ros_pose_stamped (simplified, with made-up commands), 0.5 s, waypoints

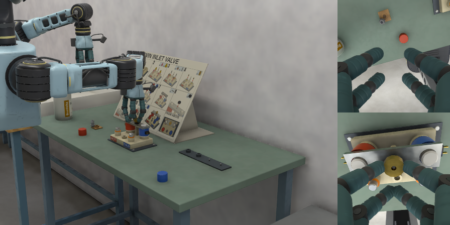R 498 65 868, -9 -1 -100, 3 -100 0, 18, tips 19 -17 130, 19 17 130, -19 5 130, -19 -5 131. L 402 284 1033, 0 0 -100, -17 -99 0, 24, tips 19 20 131, 19 -20 131, -19 -19 131, -19 19 131. Base. Camera -226 -1439 1354, 49 83 -27, 86 -51 -1
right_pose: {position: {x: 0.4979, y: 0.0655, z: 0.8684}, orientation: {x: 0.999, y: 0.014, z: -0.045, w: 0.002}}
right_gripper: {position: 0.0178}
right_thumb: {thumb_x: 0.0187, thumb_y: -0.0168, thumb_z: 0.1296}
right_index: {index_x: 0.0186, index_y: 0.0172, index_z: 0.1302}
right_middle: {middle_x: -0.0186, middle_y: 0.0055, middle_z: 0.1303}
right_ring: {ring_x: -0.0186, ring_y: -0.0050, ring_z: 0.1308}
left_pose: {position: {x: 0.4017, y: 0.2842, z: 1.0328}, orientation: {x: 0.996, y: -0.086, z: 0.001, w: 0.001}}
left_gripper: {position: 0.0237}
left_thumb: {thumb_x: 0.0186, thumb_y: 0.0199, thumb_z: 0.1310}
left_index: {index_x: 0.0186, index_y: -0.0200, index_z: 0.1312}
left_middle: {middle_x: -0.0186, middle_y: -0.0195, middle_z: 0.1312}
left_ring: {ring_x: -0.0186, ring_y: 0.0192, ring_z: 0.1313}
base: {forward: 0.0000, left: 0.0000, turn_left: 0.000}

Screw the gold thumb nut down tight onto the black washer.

right_pose: {position: {x: 0.5081, y: 0.0826, z: 0.8687}, orientation: {x: 0.833, y: -0.551, z: -0.039, w: -0.022}}
right_gripper: {position: 0.0034}
right_thumb: {thumb_x: 0.0187, thumb_y: -0.0051, thumb_z: 0.1249}
right_index: {index_x: 0.0186, index_y: -0.0012, index_z: 0.1221}
right_middle: {middle_x: -0.0186, middle_y: -0.0143, middle_z: 0.1194}
right_ring: {ring_x: -0.0186, ring_y: 0.0150, ring_z: 0.1195}
left_pose: {position: {x: 0.4016, y: 0.2841, z: 1.0330}, orientation: {x: 0.996, y: -0.086, z: 0.001, w: 0.001}}
left_gripper: {position: 0.0239}
left_thumb: {thumb_x: 0.0186, thumb_y: 0.0200, thumb_z: 0.1318}
left_middle: {middle_x: -0.0186, middle_y: -0.0191, middle_z: 0.1314}
left_ring: {ring_x: -0.0186, ring_y: 0.0195, ring_z: 0.1313}
base: {forward: 0.0001, left: 0.0000, turn_left: 0.000}
